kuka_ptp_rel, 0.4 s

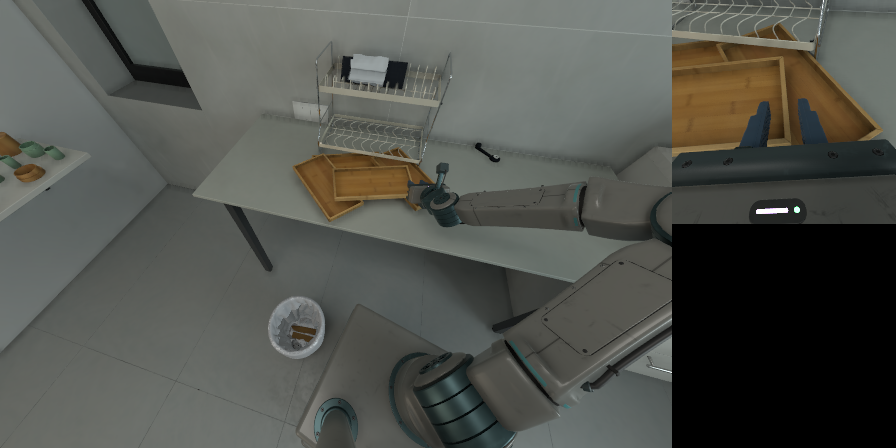R joints 34 49 62 128 15 -37 125, 601 212 870, 75 46 -47, 52 -85 0, 30. Torso joints 414. Base. Head 29 55. Camera -13 185 1414, 50 28 -82, 48 -88 0

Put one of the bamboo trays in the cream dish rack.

PTP_REL {A1 -0.27, A2 1.30, A3 -0.65, A4 -0.32, A5 -1.00, A6 -0.02, A7 -0.42}
